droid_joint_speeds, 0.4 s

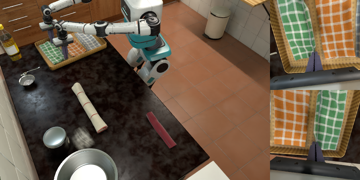R joints 85 17 -95 29 -86 77 -94, 672 -263 779, 10 3 -99, 96 27 11, 3. L joints 86 -17 -102 25 93 -79 -31, 599 -45 779, 10 3 -99, -96 -27 -10, 2. Torso joints 275. Base. Camera 541 1310 1897, -22 -61 -77, -94 33 0

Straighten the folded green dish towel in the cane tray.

[0.04, 0.12, 0.00, 0.23, -0.02, -0.04, 0.11, 1.00, 0.06, 0.09, -0.02, 0.24, -0.04, 0.02, 0.15, 1.00, 0.000, 0.000, 0.000, 0.000]
